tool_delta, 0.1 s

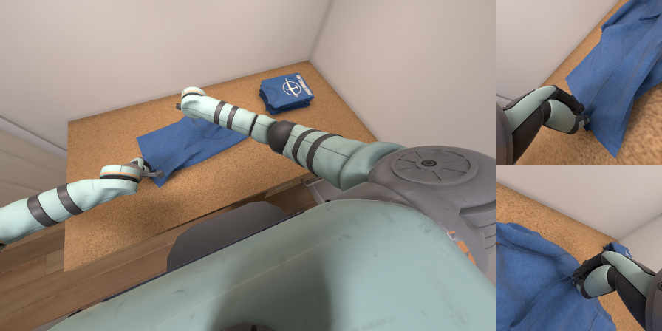R -115 557 471, 0 100 0, 47 0 88, 0, tips 13 42 100, 19 47 105, 5 47 104. L -339 567 226, 0 100 1, 51 1 -86, 0, tips 16 -35 103, 19 -48 105, 8 -47 105. Base. Camera 1395, 3 91 42, 100 -3 0

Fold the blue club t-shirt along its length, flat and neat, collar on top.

R501501507500500500500t504524484i497478488m499490494 L500497504500500500501t502468480i498525487m497512493 B500500500
